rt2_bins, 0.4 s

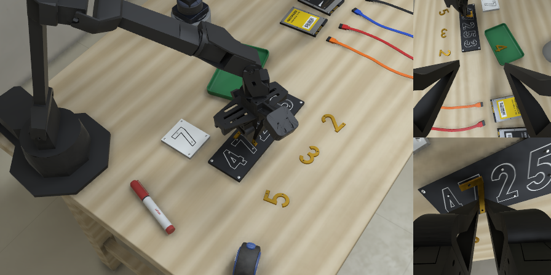R 357 -195 833, 10 -3 -99, 23 97 -1, 7. L 283 90 975, 1 -66 -75, -99 9 -10, 66. Camera 705 -654 1645, -42 40 -81, 74 67 -5

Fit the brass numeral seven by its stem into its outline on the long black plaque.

0 129 126 125 129 128 128 255 128 128 128 128 128 128 0
